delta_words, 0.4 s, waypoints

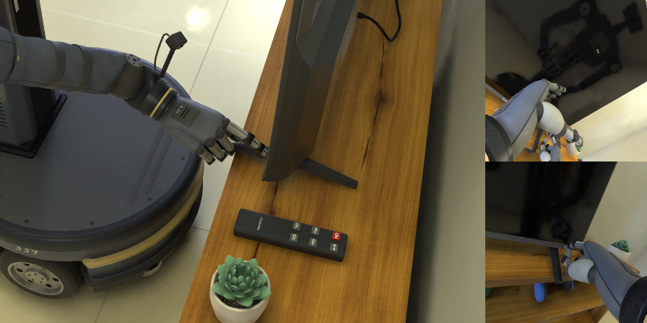R 64 962 806, 59 81 -2, 62 -47 -63, 0, tips 33 78 94, 29 109 121, 6 40 64, -10 37 59, -22 37 54. L 41 720 974, 10 -10 -99, -99 4 -11, 96, tips 15 12 123, 21 -106 124, 4 -106 125, -13 -107 122, -28 -104 102. Camera 975, 6 77 63, 100 -8 0

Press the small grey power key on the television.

R right 0 tipaway 0t500500500i500501500m500500500r500500500l500500501 L right 0
